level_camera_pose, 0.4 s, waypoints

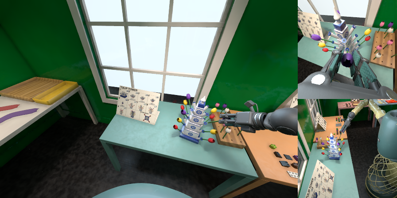R 410 430 371, -18 73 66, 93 33 -12, 27. Base. Camera 792, 0 61 79, 100 0 0
R603607343482573566593533488027 B500500500

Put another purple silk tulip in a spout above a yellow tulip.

R603608343482573566593533488025
